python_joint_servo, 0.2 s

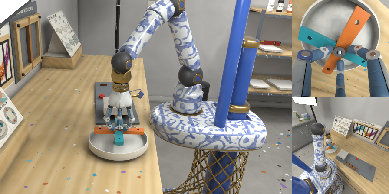R joints -25 19 17 114 -7 48 -44, 370 258 952, 0 0 -100, 0 100 0, 36, tips 0 -27 147, 22 13 146, -22 13 146. Torso joints 530. Base. Camera 357 1231 1475, -8 -92 -38, -100 5 8
arm.servo_j([-0.444, 0.339, 0.292, 1.994, -0.130, 0.829, -0.763])
arm.gripper.move(0.036)
arm.move_thumb(0.000, -0.027, 0.147)
arm.move_index(0.022, 0.013, 0.146)
arm.move_middle(-0.022, 0.013, 0.146)
torso.move(0.530)
base.move(0.000, 0.000, 0.000)

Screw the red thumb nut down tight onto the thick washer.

arm.servo_j([-0.441, 0.334, 0.293, 1.994, -0.128, 0.835, -0.766])
arm.gripper.move(0.039)
arm.move_thumb(0.000, -0.029, 0.147)
arm.move_index(0.025, 0.015, 0.147)
arm.move_middle(-0.025, 0.015, 0.147)
